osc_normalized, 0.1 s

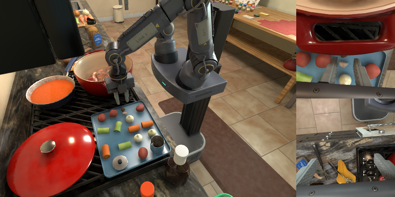R 266 -345 302, 0 0 -100, 0 100 0, 110. L 467 202 64, 0 1 -100, -100 0 0, 30. Base. Camera 575 742 575, -29 -67 -68, -92 40 0

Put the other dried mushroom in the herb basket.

[0.000, 0.000, 0.000, 0.000, 0.000, 0.000, -1.00, 0.004, 0.001, -0.059, 0.000, 0.000, 0.000, 0.45, 0.000, 0.000, 0.000]
